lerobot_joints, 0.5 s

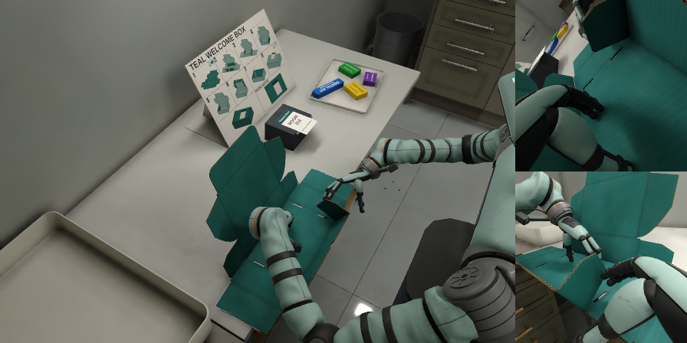R joints 20 41 -29 121 77 -50 51, 402 -50 887, -20 76 -61, 94 33 11, 81, tips 13 -11 103, 18 89 104, 3 89 105. L joints 47 36 -31 92 101 -90 -16, 512 108 859, 6 0 -100, -13 99 -1, 69, tips 13 2 104, 18 -80 105, 3 -80 105. Torso joints 233. Base. Camera 215 733 1860, 35 -58 -73, -86 -51 0
{"right_j1.pos": 20.0, "right_j2.pos": 41.0, "right_j3.pos": -28.7, "right_j4.pos": 121.3, "right_j5.pos": 76.7, "right_j6.pos": -50.2, "right_j7.pos": 51.4, "right_grip.pos": 100, "right_thumb_x.pos": 12.6, "right_thumb_y.pos": -10.9, "right_thumb_z.pos": 103.1, "right_index_x.pos": 18.0, "right_index_y.pos": 88.5, "right_index_z.pos": 104.1, "right_middle_x.pos": 3.3, "right_middle_y.pos": 89.5, "right_middle_z.pos": 105.4, "left_j1.pos": 47.3, "left_j2.pos": 36.4, "left_j3.pos": -30.8, "left_j4.pos": 91.7, "left_j5.pos": 100.6, "left_j6.pos": -89.7, "left_j7.pos": -15.9, "left_grip.pos": 86, "left_thumb_x.pos": 13.3, "left_thumb_y.pos": 1.5, "left_thumb_z.pos": 104.5, "left_index_x.pos": 18.0, "left_index_y.pos": -80.3, "left_index_z.pos": 105.0, "left_middle_x.pos": 3.3, "left_middle_y.pos": -80.0, "left_middle_z.pos": 105.1, "t1.pos": 232.9, "forward.pos": 0.0, "left.pos": 0.0, "turn_left.pos": 0.0}

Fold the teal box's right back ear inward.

{"right_j1.pos": 17.9, "right_j2.pos": 43.7, "right_j3.pos": -26.9, "right_j4.pos": 121.7, "right_j5.pos": 80.7, "right_j6.pos": -49.2, "right_j7.pos": 47.8, "right_grip.pos": 100, "right_thumb_x.pos": 13.5, "right_thumb_y.pos": -11.3, "right_thumb_z.pos": 103.3, "right_index_x.pos": 18.0, "right_index_y.pos": 88.8, "right_index_z.pos": 104.0, "right_middle_x.pos": 3.3, "right_middle_y.pos": 89.2, "right_middle_z.pos": 105.4, "left_j1.pos": 46.3, "left_j2.pos": 35.9, "left_j3.pos": -30.5, "left_j4.pos": 91.0, "left_j5.pos": 100.2, "left_j6.pos": -88.7, "left_j7.pos": -17.5, "left_grip.pos": 82, "left_thumb_x.pos": 15.3, "left_thumb_y.pos": -1.8, "left_thumb_z.pos": 104.7, "left_index_x.pos": 18.0, "left_index_y.pos": -80.2, "left_index_z.pos": 105.1, "left_middle_x.pos": 3.3, "left_middle_y.pos": -80.9, "left_middle_z.pos": 105.5, "t1.pos": 232.3, "forward.pos": 0.1, "left.pos": 0.0, "turn_left.pos": 0.0}
